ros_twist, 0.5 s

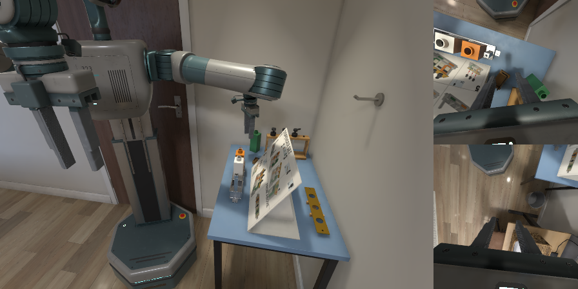R 622 67 1218, 0 1 -100, 33 94 1, 52. L 49 621 948, -1 3 -100, -100 -5 1, 52. Base. Camera 992 262 1431, -86 16 -48, 19 98 -1

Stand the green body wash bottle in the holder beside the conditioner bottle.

right_twist: {linear: {x: 0.000, y: -0.001, z: 0.000}, angular: {x: 0.00, y: 0.00, z: 0.00}}
right_gripper: {position: 0.052}
left_twist: {linear: {x: -0.176, y: 0.136, z: -0.011}, angular: {x: 0.07, y: 0.01, z: 0.82}}
left_gripper: {position: 0.052}
cmd_vel: {linear: {x: 0.000, y: 0.000}, angular: {z: 0.000}}
